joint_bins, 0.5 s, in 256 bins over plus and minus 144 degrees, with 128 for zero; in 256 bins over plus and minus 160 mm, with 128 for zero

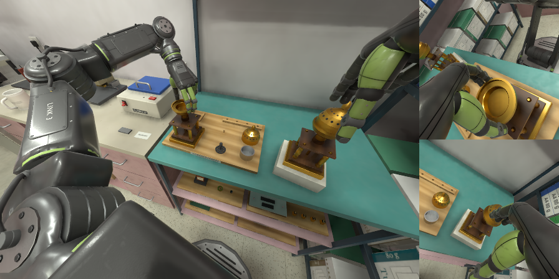R joints 138 28 -84 110 -77 97 -96, 359 -48 1196, 0 0 -100, 100 0 0, 96, tips 15 -12 123, 21 106 124, 4 106 125, -13 107 122, -28 104 102. L joints 118 59 -110 73 139 -103 -93, 437 350 1044, 0 0 -100, 38 92 0, 79, tips 16 0 124, 22 -94 125, 5 -93 125, -10 -43 56, -22 -42 51. Torso joints 356. Camera 93 41 1326, 60 35 -72, 50 -87 0

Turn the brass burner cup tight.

128 128 128 128 128 128 128 255 128 128 128 128 128 128 128 128 128 128 128 128 128 128 128 128 128 128 128 128 128 127 170 129 133 128 129 125 128 128 126 128 128 128 128 128 128 128 128
